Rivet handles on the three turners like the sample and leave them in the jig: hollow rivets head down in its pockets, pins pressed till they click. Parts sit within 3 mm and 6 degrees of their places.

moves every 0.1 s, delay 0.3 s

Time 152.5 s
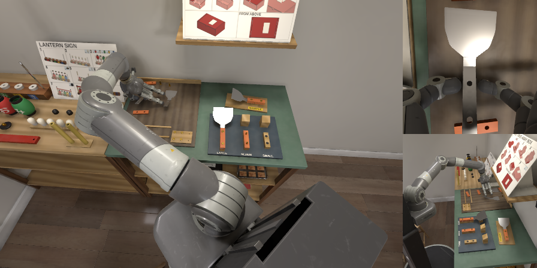C555 R415688441509597523599493491026t500474658i530623658m500523660r470625657e431593333 E460556

Rt500505500
Rt500504500m500495500
Rt500499500m500499500
Rt500506496i500499501m500488494r500497503
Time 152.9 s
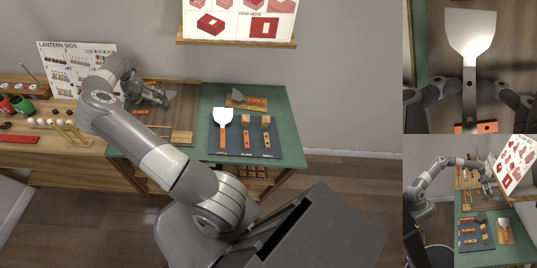C555 R415688441509597523599493491020t500477658i530623658m500520660r470625657e431593333 E460556

Rt500514491i500496503m500477485r500493506
Rt500520487i500492506m500469478r500493506
Rt500518488i500492506m500471480r500492506
Rt500518490i500492506m500473484r500492506
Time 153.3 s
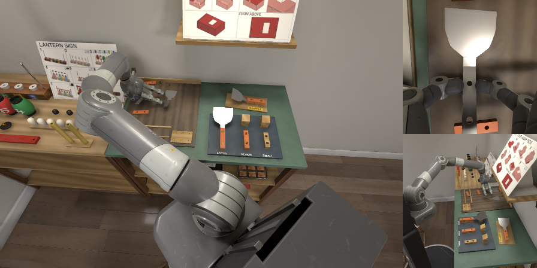C555 R415688441509597523599493491015t500479657i530623659m500517659r470624658e431593333 E460556

Rt500515492i500492505m500479488r500492506
Rt500512493i500492505m500483491r500492505
Ri500492505m500482490r500492505
R500499500t500511494i500492505m500483491r500492505
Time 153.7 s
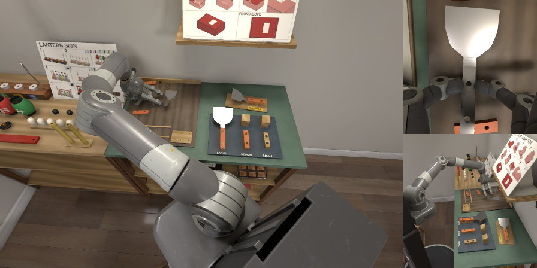C555 R415688441509597523599493491014t500479658i530613666m500517659r470614666e431593333 E460556

R500494500i500492505m500483490r500492505
R500487500t500512493i500492504m500480489
R500479500i500494503m500481489
R501473500t500509495i500495502m500486493r500498501
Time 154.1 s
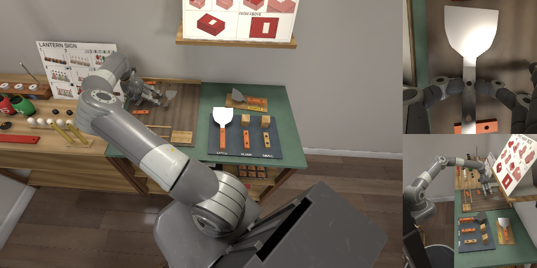C555 R415688441509597523599493491014t500479658i530603672m500517660r470605671e431593333 E460556

R500465500499500499500t500510494i500496501m500484491
R501458500t500512493m500481489
R505455498t500513492i500499500m500479487e504482494
R512456495t500515491i500501500m500477485e504479491
